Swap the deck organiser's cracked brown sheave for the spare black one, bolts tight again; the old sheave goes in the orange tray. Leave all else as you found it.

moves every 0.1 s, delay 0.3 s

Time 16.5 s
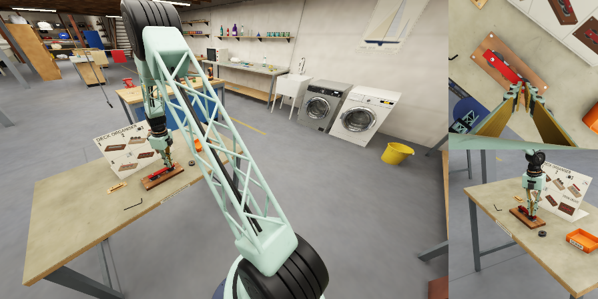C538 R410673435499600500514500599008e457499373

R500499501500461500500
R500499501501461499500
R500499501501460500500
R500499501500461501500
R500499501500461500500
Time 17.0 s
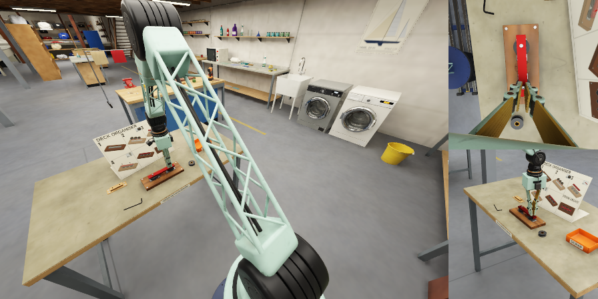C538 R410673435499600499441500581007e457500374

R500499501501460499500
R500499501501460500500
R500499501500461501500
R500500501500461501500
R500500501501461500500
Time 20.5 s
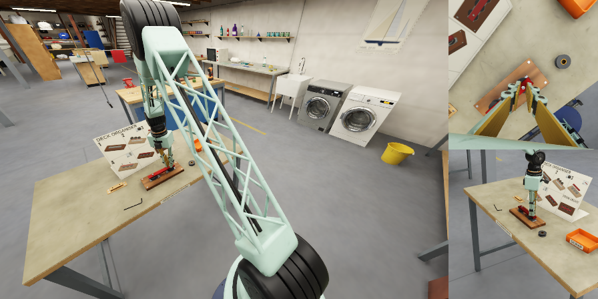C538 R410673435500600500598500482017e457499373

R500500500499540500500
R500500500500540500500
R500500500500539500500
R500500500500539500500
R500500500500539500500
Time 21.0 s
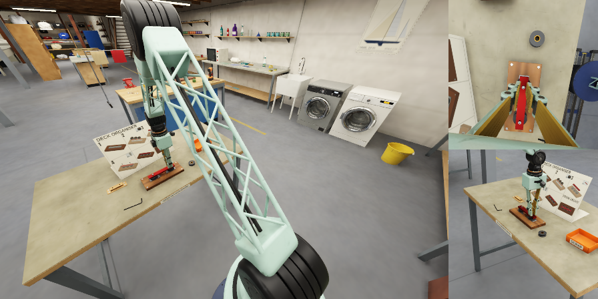C538 R410673435500600499558500418017e457500373

R500499500500539500500
R500500500500539500500
R500501500500539500500
R500500500500540500500
R500499500499540500500
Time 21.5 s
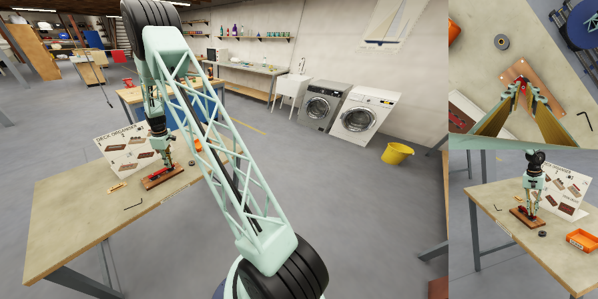C538 R410672435499600500485500401017e457499373

R500500500499539500500
R500501500500539500500
R500500500500539500500
R500499500500539500500
R500500500500539500500
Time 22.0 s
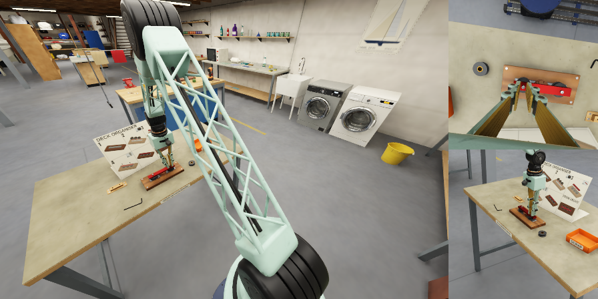C538 R410672435499600500421499439017e457499373

R500500500500539500500
R500500500499539500500
R500500500499540500500
R500500500500540500500
R500500500500539500500
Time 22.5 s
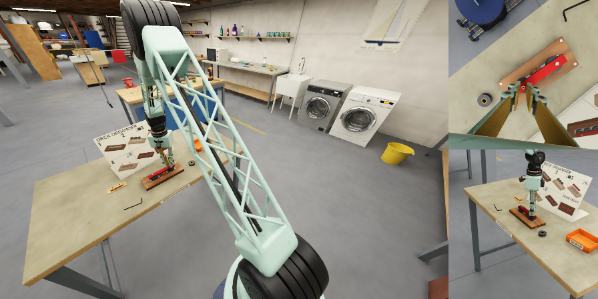C538 R410672435499600500400499510017e457499373

R500500500500539500500
R500500500500540500500
R500500500500540500500
R500500500500539500500
R500500500499539500500
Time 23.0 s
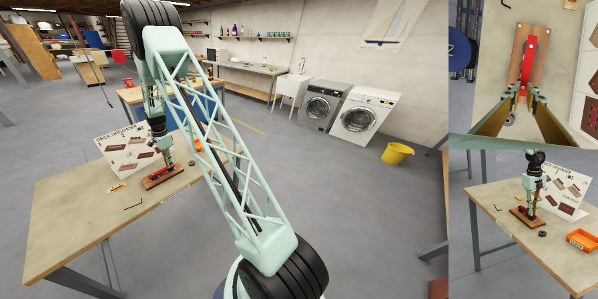C538 R410672435499600500435500576017e457499373

R500500500499539500500
R500500500500538500500
R500500500500531500500
R500500500500520500500
R500500500500509500500
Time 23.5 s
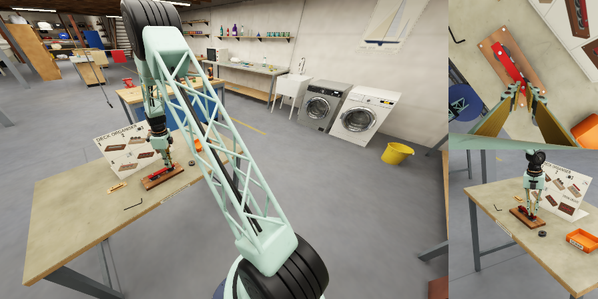C538 R410672435499600499506501600017e457499373

R500500500
hold
R500500500500500500483
hold
R500500500
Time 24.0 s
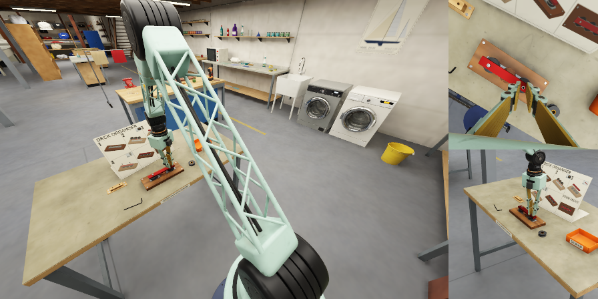C538 R410672435499600500539500592017e458499373

hold
hold
hold
R500501500500483500500
R500500500500466500500
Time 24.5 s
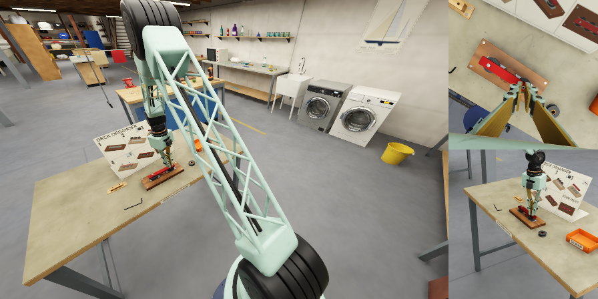C538 R410672435499600500539501592007e458499373

R500500500501460500500
R500500500501460500500
R500500500500461500500
R500500501500461499500
R500500501500461500500
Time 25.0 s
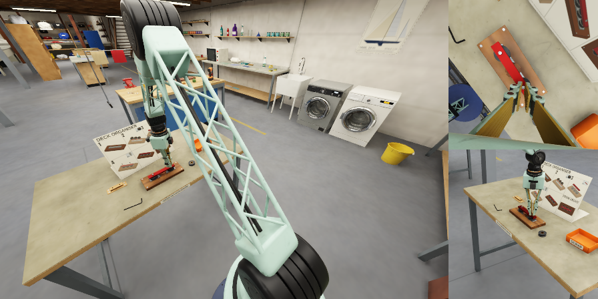C538 R410672435499600500491500600007e458499373

R500500501501461500500
R500500501500460500500
R500501501500460500500
R500500501501461500500
R500500500501461500500
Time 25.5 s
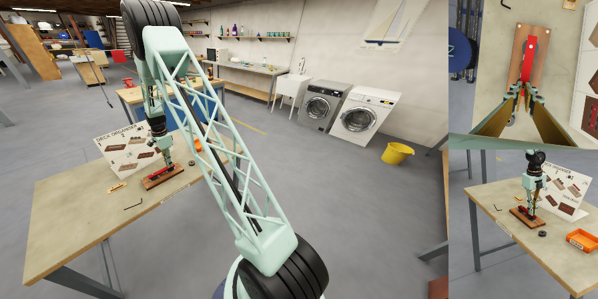C538 R410672435499600500425500566007e457499373

R500500501501461500500
R500500501500461500500
R500500501500461500500
R500500501501460500500
R500500501501460500500
